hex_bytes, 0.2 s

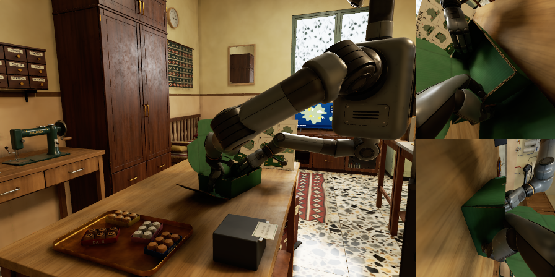R 171 365 1250, -56 68 47, -67 -3 -74, 4, tips 15 47 120, 25 67 123, 6 68 124, -15 70 121. L 4 373 1062, -41 91 0, -44 -20 -88, 21, tips 21 -36 124, 24 -48 115, 6 -99 125, -16 -81 121. Camera 400, 0 15 99, 100 1 0

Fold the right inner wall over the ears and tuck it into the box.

81080080A800800800FFF7E274187480C86F82680083C81B80181780C801804800800800800EF7800800800800800800800800800800800800
